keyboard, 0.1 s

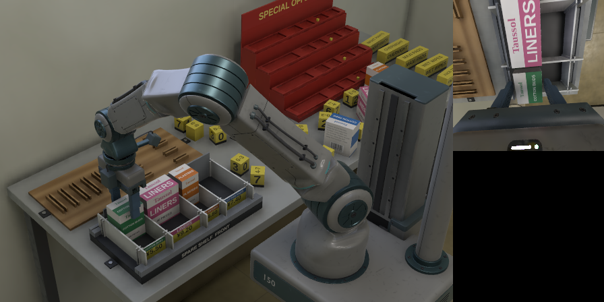R -223 1014 1201, 1 100 0, 69 0 -73, 60. Base. Camera 1115, 0 58 81, 100 0 0

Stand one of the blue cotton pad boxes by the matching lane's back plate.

> r12 w1
